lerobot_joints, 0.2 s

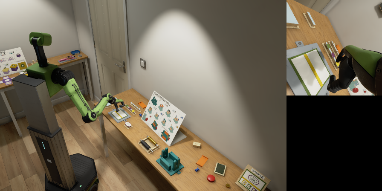R joints -10 31 105 -60 16, 438 -390 77, 0 -36 -93, 99 -13 5, 28, tips 16 17 107, 16 78 107, 6 43 74, -10 40 66. Torso joints 818. Base. Camera -1007 -1322 1390, 74 36 -56, 43 -90 -2
{"j1.pos": -10.0, "j2.pos": 31.0, "j3.pos": 105.4, "j4.pos": -60.2, "j5.pos": 16.4, "grip.pos": 30, "thumb_x.pos": 15.7, "thumb_y.pos": 17.0, "thumb_z.pos": 106.5, "index_x.pos": 16.4, "index_y.pos": 77.8, "index_z.pos": 107.1, "middle_x.pos": 6.2, "middle_y.pos": 43.1, "middle_z.pos": 74.3, "ring_x.pos": -10.2, "ring_y.pos": 40.2, "ring_z.pos": 65.9, "t1.pos": 818.2, "forward.pos": 0.0, "left.pos": 0.0, "turn_left.pos": 0.0}

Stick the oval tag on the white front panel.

{"j1.pos": -10.0, "j2.pos": 31.1, "j3.pos": 105.4, "j4.pos": -60.2, "j5.pos": 16.4, "grip.pos": 30, "thumb_x.pos": 15.5, "thumb_y.pos": 16.9, "thumb_z.pos": 106.4, "index_x.pos": 16.1, "index_y.pos": 78.0, "index_z.pos": 107.3, "middle_x.pos": 6.2, "middle_y.pos": 43.2, "middle_z.pos": 73.7, "ring_x.pos": -10.2, "ring_y.pos": 40.2, "ring_z.pos": 66.0, "t1.pos": 818.2, "forward.pos": 20.8, "left.pos": -1.1, "turn_left.pos": -6.5}
